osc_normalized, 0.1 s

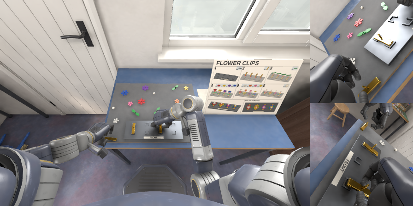R 355 -27 20, -1 4 -100, 2 100 4, 3, tips 17 34 106, 18 58 108, 7 45 62, -10 42 56, -22 42 51. L 298 228 32, 0 1 -100, -95 31 0, 14, tips 17 -27 106, 17 -67 108, 6 -44 74, -10 -40 66, -21 -39 60. Base. Head 0 56. Camera 103 2 628, 56 0 -83, 0 -100 0

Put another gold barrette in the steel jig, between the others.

[0.000, -0.002, -0.009, 0.010, -0.001, -0.003, 0.99, 0.000, 0.000, 0.000, 0.000, 0.000, 0.000, 0.000, 0.000, 0.000, 0.000, 0.000, 0.000, 0.000, 0.000, 0.000, -0.001, -0.002, -0.041, -0.007, 0.001, 0.000, 0.71, 0.000, 0.000, 0.000, 0.000, 0.000, 0.000, 0.000, 0.000, 0.000, 0.000, 0.000, 0.000, 0.000, 0.000, 0.000, 0.000, 0.000, 0.000, 0.000, 0.000]
